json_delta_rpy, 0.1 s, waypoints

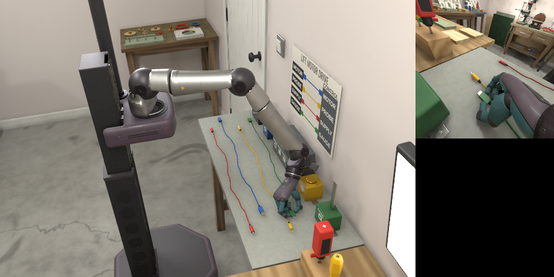R 514 -350 -3, 16 -42 -89, -94 -35 0, 9, tips 18 29 106, 18 64 108, 6 43 74, -10 40 66, -21 39 60. Base. Camera 83 -1287 1044, 12 82 -56, 98 -19 -7

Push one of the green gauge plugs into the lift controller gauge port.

{"arm": {"position": {"x": 0.3, "y": 0.2, "z": -0.8}, "rotation": {"roll": 0.1, "pitch": -0.2, "yaw": 0.2}, "grip": 0.06, "thumb": {"thumb_x": -0.1, "thumb_y": 1.1, "thumb_z": 0.0}, "index": {"index_x": 0.1, "index_y": -2.6, "index_z": -0.3}, "middle": {"middle_x": 0.7, "middle_y": 0.1, "middle_z": -0.3}, "ring": {"ring_x": -0.1, "ring_y": 0.1, "ring_z": -0.8}, "little": {"little_x": 0.7, "little_y": 0.0, "little_z": 0.1}}, "base": {"forward": -0.3, "left": -0.2, "turn_left": 0.0}}
